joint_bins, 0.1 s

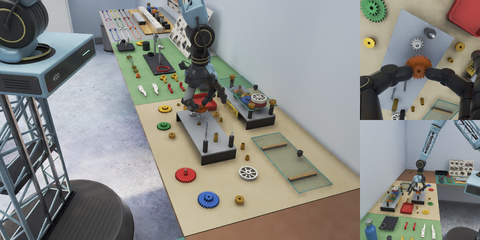R joints -12 39 6 122 -4 15 -31, 584 177 101, 4 6 -100, 63 77 7, 19, tips 0 -24 158, 30 98 175, 0 19 160, -30 96 176. Torso joints 559. Base. Camera 669 -787 666, -14 83 -54, 99 17 0

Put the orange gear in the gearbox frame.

127 130 127 128 128 126 128 8 128 128 128 128 128 128 128 128 128 128 128 128 128 128 128 128
